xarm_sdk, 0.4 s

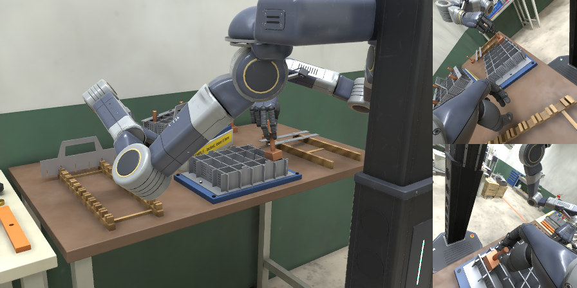R 363 -81 140, -22 3 -98, -53 83 14, 3, tips 15 37 124, 24 54 126, 5 57 125, -10 42 57, -21 39 56. L 459 269 77, 0 0 -100, 0 100 0, 19, tips 15 -30 124, 24 -64 125, 6 -64 125, -10 -41 66, -21 -39 59. Base. Camera -590 766 505, 79 -54 -30, -56 -83 0
right.set_servo_cartesian([363.1, -81.4, 140.2, 171.8, -9.6, -146.0])
right.set_gripper_position(29)
right.move_thumb(15.4, 37.4, 123.7)
right.move_index(23.7, 54.3, 125.6)
right.move_middle(5.2, 57.0, 125.5)
right.move_ring(-9.9, 41.9, 56.7)
right.move_little(-20.8, 39.4, 55.8)
left.set_servo_cartesian([458.5, 269.2, 77.0, -179.9, 0.2, -179.8])
left.set_gripper_position(166)
left.move_thumb(14.7, -30.1, 124.0)
left.move_index(23.5, -64.0, 125.0)
left.move_middle(6.2, -63.6, 125.2)
left.move_ring(-9.9, -40.6, 65.9)
left.move_little(-21.3, -39.1, 59.4)
base.move(0.0, 0.0, 0.0)

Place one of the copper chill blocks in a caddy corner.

right.set_servo_cartesian([358.5, -85.6, 129.2, 170.8, -4.1, -145.9])
right.set_gripper_position(0)
right.move_thumb(17.2, 55.9, 116.5)
right.move_index(21.6, 44.5, 121.3)
right.move_middle(5.3, 47.7, 121.2)
right.move_ring(-10.4, 41.3, 57.0)
right.move_little(-20.2, 39.4, 56.2)
left.set_servo_cartesian([458.5, 269.4, 77.0, -179.9, 0.2, -179.8])
left.set_gripper_position(167)
left.move_thumb(14.8, -31.0, 123.5)
left.move_index(24.1, -64.0, 125.0)
left.move_middle(6.4, -63.9, 124.6)
left.move_ring(-9.9, -40.6, 65.6)
left.move_little(-21.1, -39.2, 59.3)
base.move(-0.2, 0.0, 0.0)
